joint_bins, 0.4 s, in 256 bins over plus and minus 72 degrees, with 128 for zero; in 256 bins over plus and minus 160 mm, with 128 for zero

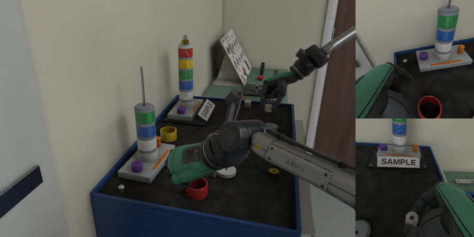R joints 42 107 -69 132 -138 21 -85, 389 -334 40, 19 46 -87, 92 -39 -1, 10, tips 15 28 124, 15 61 125, 7 44 67, -10 40 59, -21 40 54. L joints 60 63 -66 106 62 -44 62, 541 177 65, 5 -50 -86, -100 -10 0, 49, tips 15 -3 125, 15 -90 126, 6 -44 74, -10 -40 66, -21 -39 60. Torso joints 351. Base. Camera 399 733 461, 26 -87 -41, -96 -28 -3

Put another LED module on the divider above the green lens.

127 112 156 127 156 153 108 0 128 128 128 128 128 128 128 128 127 128 128 128 128 129 127 128 128 128 128 128 128 128 130 128 128 128 128 128 128 128 128 128 128 128 128 128 128 128 128 128 128 128
